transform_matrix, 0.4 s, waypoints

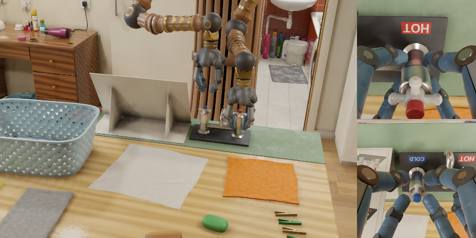R 471 49 200, 0 0 -100, 63 78 0, 36, tips 0 -28 179, 28 0 179, 0 28 179, -28 0 179. L 518 208 72, 0 0 -100, -79 61 0, 40, tips 0 29 179, 31 0 179, 0 -31 179, -30 0 179. Base. Camera 2168 461 899, -85 -27 -44, -32 95 2
right matrix: -0.779 0.627 0.002 0.471 0.627 0.779 -0.003 0.049 -0.003 -0.001 -1.000 0.200; gripper: 0.036; thumb: 0.000 -0.028 0.179; index: 0.028 0.000 0.179; middle: 0.000 0.028 0.179; ring: -0.028 0.000 0.179
left matrix: -0.611 -0.792 0.000 0.518 -0.792 0.611 0.000 0.208 0.000 0.000 -1.000 0.072; gripper: 0.040; thumb: 0.000 0.029 0.179; index: 0.031 0.000 0.179; middle: 0.000 -0.031 0.179; ring: -0.030 0.000 0.179
base: 0.000 0.000 0.000

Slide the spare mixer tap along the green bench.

right matrix: -0.779 0.627 0.001 0.471 0.627 0.779 -0.003 0.049 -0.003 -0.002 -1.000 0.200; index: 0.028 0.000 0.180; middle: 0.000 0.028 0.180
left matrix: -0.611 -0.792 0.000 0.518 -0.792 0.611 0.001 0.220 -0.001 0.000 -1.000 0.072; gripper: 0.041; thumb: 0.000 0.030 0.179; index: 0.030 0.000 0.178; middle: 0.000 -0.030 0.178; ring: -0.022 0.000 0.179
